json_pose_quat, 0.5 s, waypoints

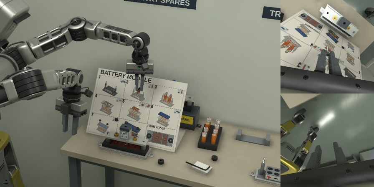R 348 27 196, -5 -17 -98, 95 -30 0, 32. L 560 313 260, 0 0 -100, -98 -19 0, 9. Base. Camera 842 -1295 1078, -15 88 -46, 98 18 3
{"right": {"position": [0.348, 0.027, 0.196], "rotation": [0.052, 0.803, 0.589, -0.071], "gripper": 0.032}, "left": {"position": [0.560, 0.313, 0.260], "rotation": [0.001, -0.770, 0.638, 0.003], "gripper": 0.009}, "base": [0.000, 0.000, 0.000]}

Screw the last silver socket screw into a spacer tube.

{"left": {"position": [0.592, 0.234, 0.170], "rotation": [0.002, -0.918, 0.396, 0.002], "gripper": 0.000}}
